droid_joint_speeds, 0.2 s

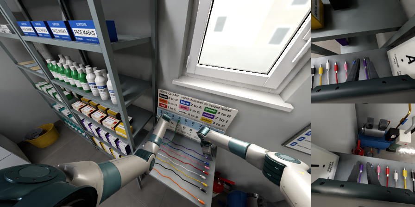R joints 63 18 -98 68 -123 87 -23, 636 -219 867, -1 -43 -90, -99 12 -5, 25. L joints 33 -8 4 61 -34 -88 83, 700 275 867, 10 41 -90, 99 -14 5, 24. Torso joints 934. Base. Camera 137 31 1672, 73 29 -62, 37 -93 0

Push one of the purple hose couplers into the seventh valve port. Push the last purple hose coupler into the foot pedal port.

[-0.08, -0.18, -0.01, -0.31, -0.02, -0.12, -0.05, 0.80, 0.05, -0.05, -0.01, -0.29, -0.05, 0.17, 0.19, 0.81, 0.000, 0.000, 0.000, 0.00]
